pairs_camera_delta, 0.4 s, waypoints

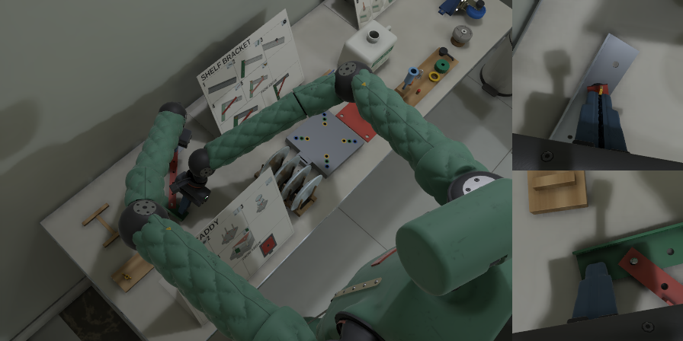R -237 126 1738, -37 71 59, -79 -58 20, 0. L -277 -77 1817, -12 42 90, 94 35 -4, 2. Base. Camera 1649, 10 -44 -89

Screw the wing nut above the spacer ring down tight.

R: position x=+0 y=+1 z=+1 rotation rx=+0.0 ry=+0.1 rz=-0.1 | L: position x=+1 y=+0 z=+0 rotation rx=-5.7 ry=+19.8 rz=+42.4 grip=-2 | base forward=+0 left=+0 turn_left=+0.0
